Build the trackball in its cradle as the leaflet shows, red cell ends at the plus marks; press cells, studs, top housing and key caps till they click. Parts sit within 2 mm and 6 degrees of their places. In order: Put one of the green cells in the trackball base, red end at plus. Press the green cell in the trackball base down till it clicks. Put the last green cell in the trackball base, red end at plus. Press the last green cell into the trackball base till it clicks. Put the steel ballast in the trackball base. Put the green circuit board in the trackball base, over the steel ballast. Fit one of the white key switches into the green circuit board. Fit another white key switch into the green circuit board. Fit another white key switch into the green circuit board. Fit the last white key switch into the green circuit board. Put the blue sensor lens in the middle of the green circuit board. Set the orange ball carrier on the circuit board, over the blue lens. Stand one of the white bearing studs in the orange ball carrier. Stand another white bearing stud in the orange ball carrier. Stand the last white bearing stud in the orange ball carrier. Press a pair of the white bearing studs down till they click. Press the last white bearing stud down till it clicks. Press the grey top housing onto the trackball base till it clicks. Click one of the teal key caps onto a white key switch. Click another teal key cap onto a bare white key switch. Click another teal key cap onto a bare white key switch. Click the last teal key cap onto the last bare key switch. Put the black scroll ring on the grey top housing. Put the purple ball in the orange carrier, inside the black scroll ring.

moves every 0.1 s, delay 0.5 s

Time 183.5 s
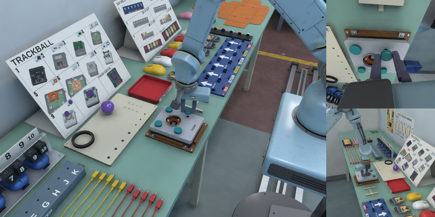C541 R517657429500600500598500480024e544530416

hold
R500502499
R500504499
R500505499
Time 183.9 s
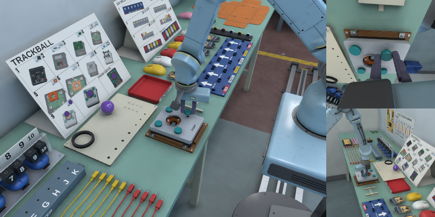C541 R517657429500600500598500480024e544530416

R500505500
R500506500
R500506500
R500505500
R500505500
R500506500
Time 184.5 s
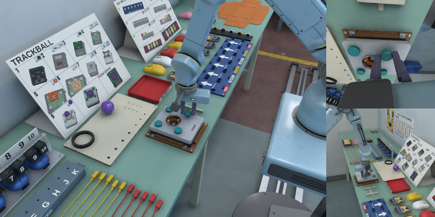C541 R517659429500600500598500480024e543531416

R500500500
hold
hold
hold
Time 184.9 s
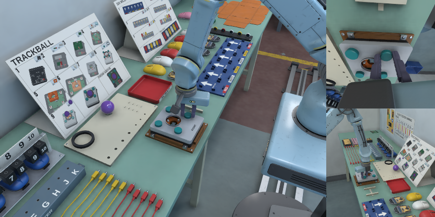C541 R517661429500600500598500480024e542533417

hold
hold
R500500500500500500510
R499500500500500500505
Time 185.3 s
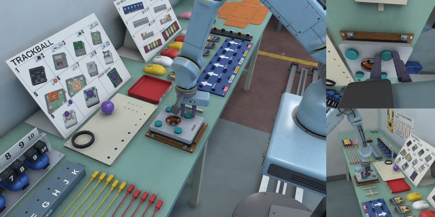C541 R517661429500600500598500480024e542533417

hold
hold
hold
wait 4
R500499501
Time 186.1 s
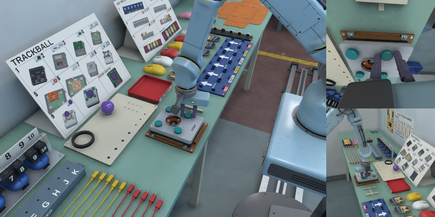C541 R517661429500600500598500480029e541533417

R499495501
R499489500
R498482499
R494477498
R477480494
R460488489500500500487
R450499486
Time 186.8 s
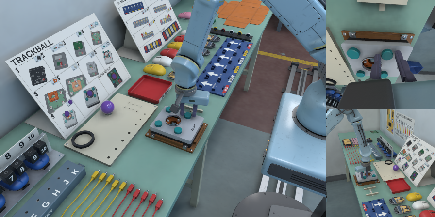C541 R517660429500600500598500480029e542532417

R447505485
R445508485
R445508484
R445508484500499500500
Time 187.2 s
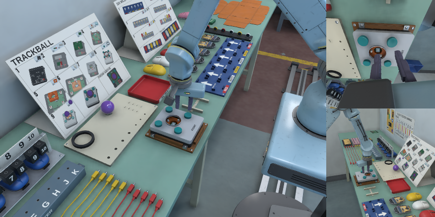C541 R510651427500600500598500480029e546527412

R446508485
R446508485
R447508485
R453508487
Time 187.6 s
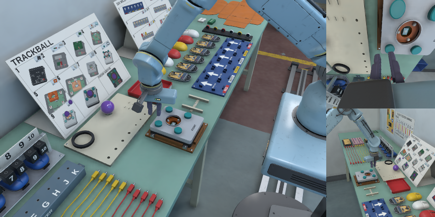C541 R487653421500600500598500480016e537537405

R458507489
R462507490
R468510491
R473513493
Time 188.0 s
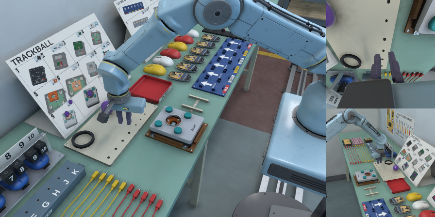C541 R463657414501600500598499481016e527553399

R481511496
R492507499500500500500
hold
R500501500
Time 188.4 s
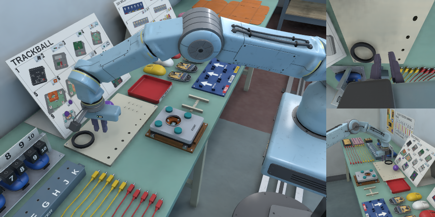C541 R445660409501600500598499481016e519572398

hold
R500501500
hold
hold
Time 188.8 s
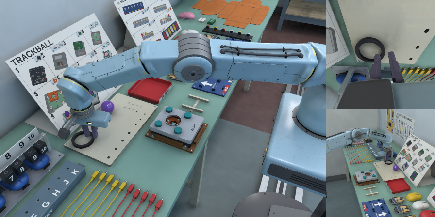C541 R439664407501600500598499481016e516588399

R500506500
R500511501
R500512501
R500509500
R501506499
R501502500
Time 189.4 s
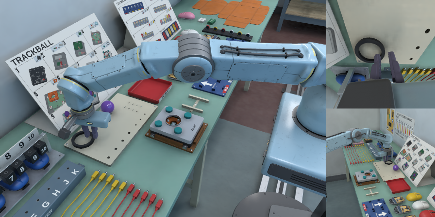C541 R439664407501600500598499481016e516588399

R501499500
hold
hold
R500500500500500500489
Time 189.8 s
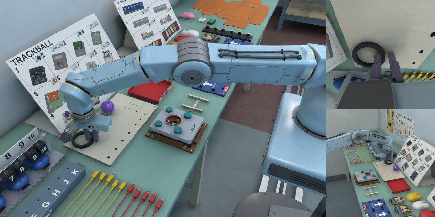C541 R439668408501600500598499481016e516591399

hold
hold
hold
hold
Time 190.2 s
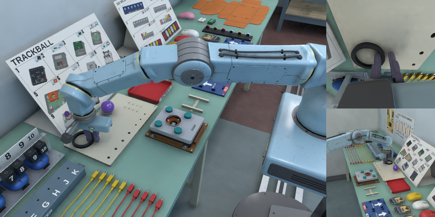C541 R439669407501600500598499481016e516591399

hold
hold
hold
R506489501
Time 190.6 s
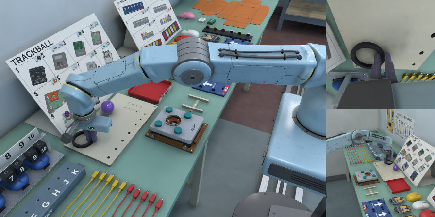C541 R439669407501600500598499481008e516591399

R513478502
R521475504
R529483506
R533487506
R539489507
R545492508
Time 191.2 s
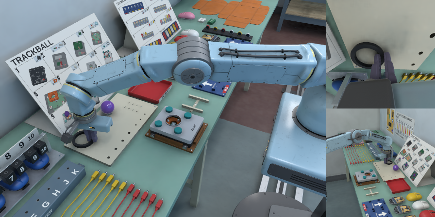C541 R440668408501600500598499481008e516588399

R550494509
R552494510
R553494511
R554494511e522466511
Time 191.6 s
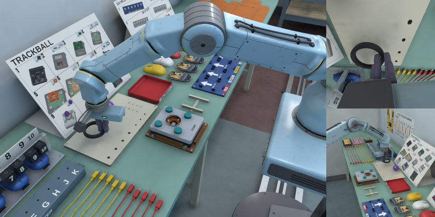C541 R452659410500600500598500481007e521566397

R553494510500501499500e521470512
R554494511
R554495511
R553497510
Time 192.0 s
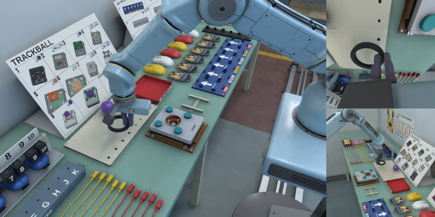C541 R473656414500600500598500481007e529548398

R542503508
R525510505
R512512502
R504507501
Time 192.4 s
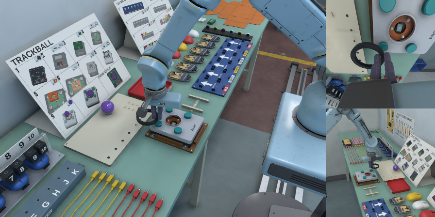C541 R496653418500600500598500480007e539534403

R501503500
R499502500
hold
hold
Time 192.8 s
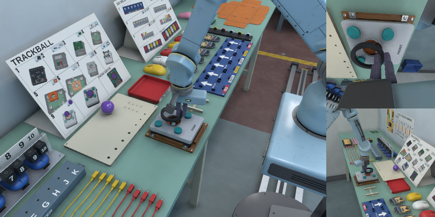C541 R514654422501600500598499480007e544528409

hold
R500501500
R500502500
R500504500
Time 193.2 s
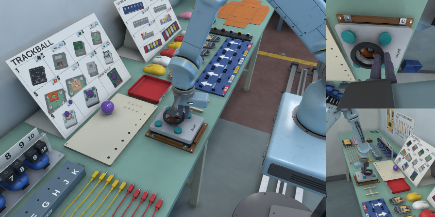C541 R515657422501600500598499480007e543530409

R500505500500499501500
R499506500
R500506500
R500505500
R500503500
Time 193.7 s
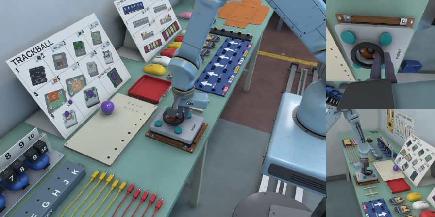C541 R515657422501600500598499480007e542530410

R500502500
hold
hold
R500500500500500500504
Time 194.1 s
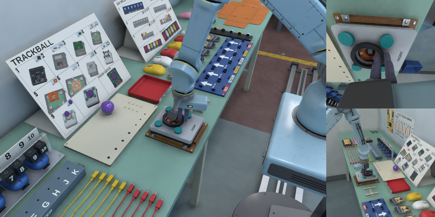C541 R515660422500600500598500481007e541532411

hold
hold
hold
hold
hold
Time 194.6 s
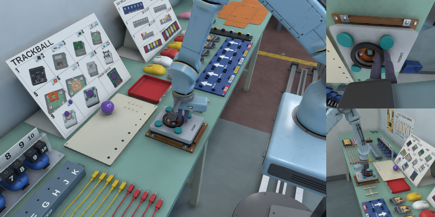C541 R515661422500600500598500481007e540533411

R499500500
hold
R499495500
R498490501
R492484502500498500500
R482482504500494500540
R465487508500489500540
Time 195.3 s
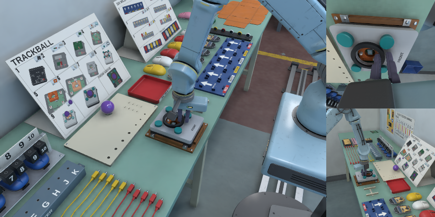C541 R514661422500600500598500481012e540533411

R452494512500485500540
R445499514500483500536
R445501514500483500500
R445502514501483500500
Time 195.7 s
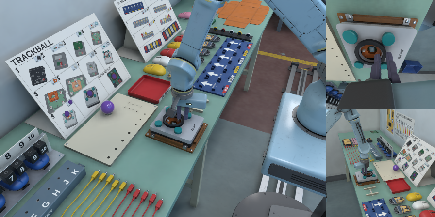C541 R513657422500600500598500482012e542530410

R445502513501483500500
R446501513500483500500
R448501514500483501500
R452502512500485501500
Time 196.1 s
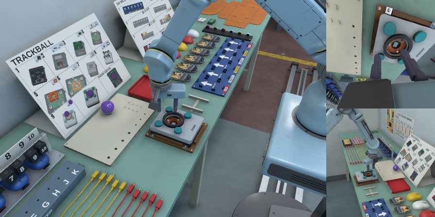C541 R494653427500600500600500502048e539535411

R458501509500487501500
R461501509500488500500
R467501509500490500500
R471502507500492501500
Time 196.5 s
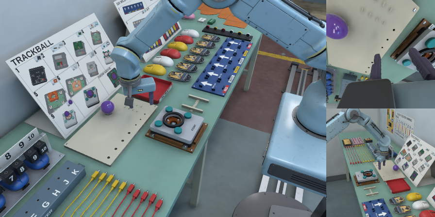C541 R470654433501600500596499528057e529549415

R480501504500494501500
R491503502
hold
R500502500
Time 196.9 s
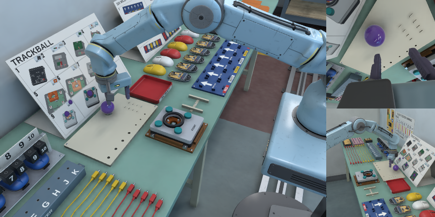C541 R451654437501600500588499548057e522567419

hold
hold
hold
R499505500
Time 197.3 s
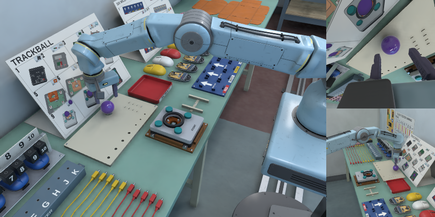C541 R443655439501600500583499555057e519581421

R499511500
R500514500
R500514500
R500515500
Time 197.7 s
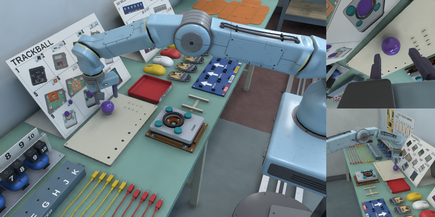C541 R443655440501600501583499555057e519582421

R500514500
R501507501
R501503501
R501501501
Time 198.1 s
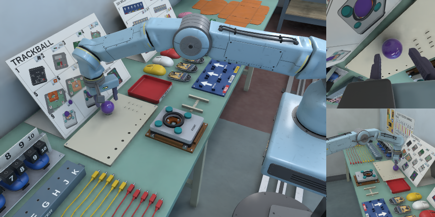C541 R443659440501600501583499555057e518584421

hold
hold
R500499500500500500485
hold
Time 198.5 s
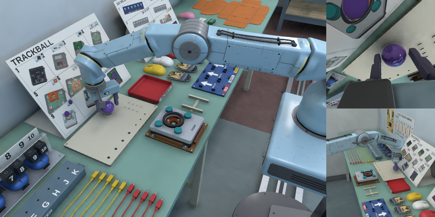C541 R443664440501600500583499555057e518588421

R500500500
hold
hold
hold
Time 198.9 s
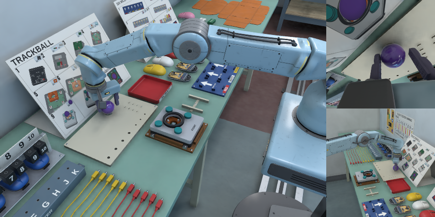C541 R443665440501600500583499555057e518587421

R508488497500500500490
R518477494
R527477492
R533487490e515449498
R536491488e516454498
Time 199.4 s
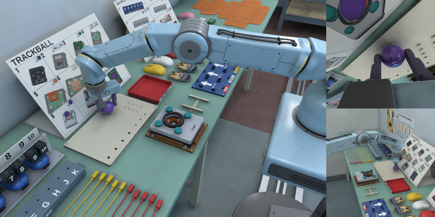C541 R443664440501600500583499555048e518587421

R541491486
R547493484
R551494483
R554493482
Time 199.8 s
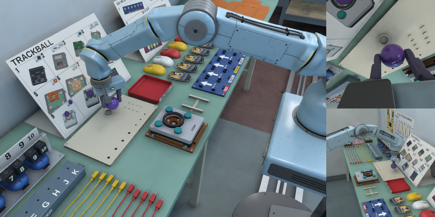C541 R450658438500600500583500555048e521571420

R555494482
R554494482
R549497484
R539500487
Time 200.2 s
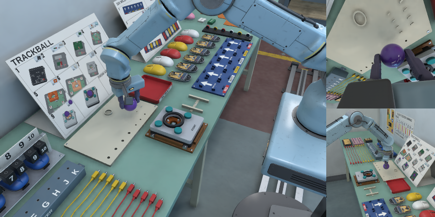C541 R468654432500600501584500555048e529551419

R524503492
R509503497500500500500
R502503499
R500502500
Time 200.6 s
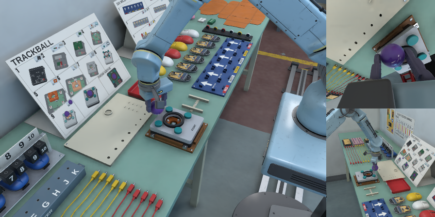C541 R491652424500600501584500555048e539535415

hold
hold
hold
R500501500
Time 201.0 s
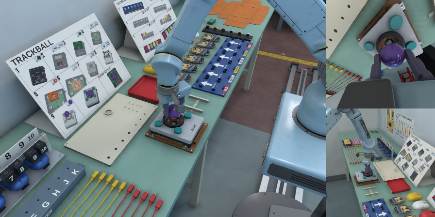C541 R502652420500600501584500555048e543530413

R500503500
R500504500
R500504500
R500505500
R500506500
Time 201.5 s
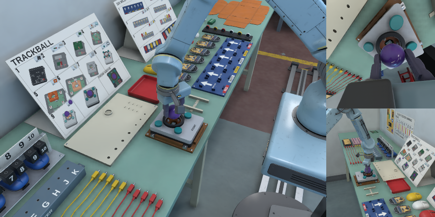C541 R502653420500600501584500555048e542531413

R500506500
R500505500
R500505500
R500505500
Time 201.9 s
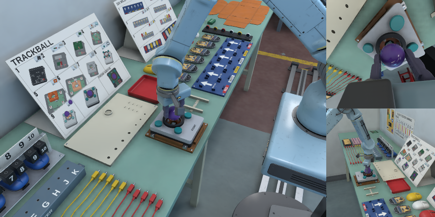C541 R502655420500600500584500555048e541532413

R500505500
R500505500
R500504500
hold
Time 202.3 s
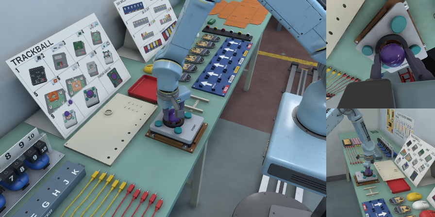C541 R502657420500600500584500555048e540534413

hold
R500501500500500500510
R500501500500500500505
hold
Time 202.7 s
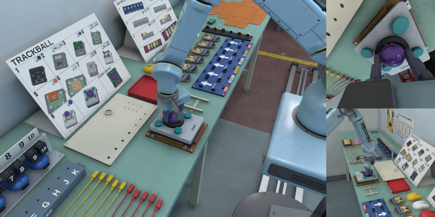C541 R502660420500600501584500555048e539535413

hold
hold
hold
hold
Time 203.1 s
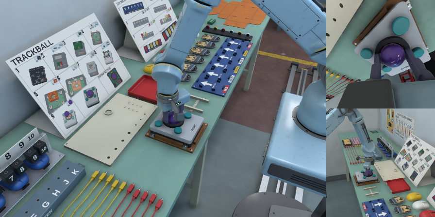C541 R502660420500600501584500555051e538536413

R499498499
R499485499
R499471500
R500464501
R500465500
R500466500
R500468500
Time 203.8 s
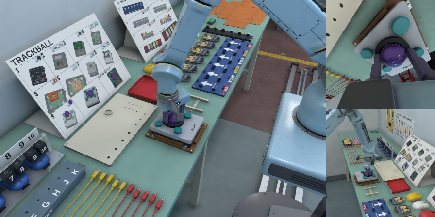C541 R502660420500600500584500555053e538535413

R500481500
hold
hold
hold
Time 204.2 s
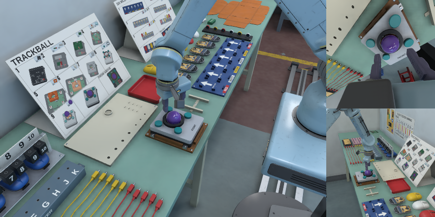C541 R502646420500600501584500555053e546526412

R500500500
hold
hold
hold
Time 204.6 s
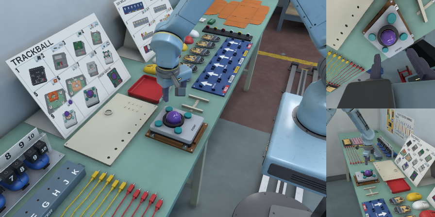C541 R502637420500600501584499555053e552521411

hold
hold
hold
hold
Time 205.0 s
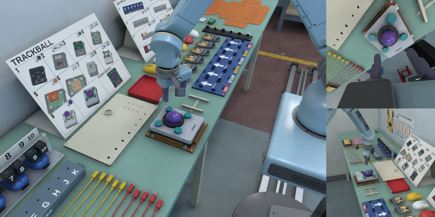C541 R502637420500600501584499555053e552522411

hold
hold
hold
hold
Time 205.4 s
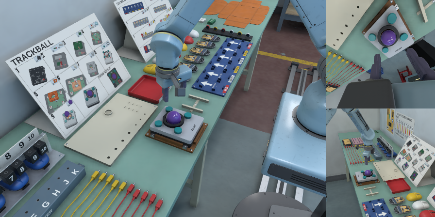C541 R502637420500600501584500555053e552522411

done
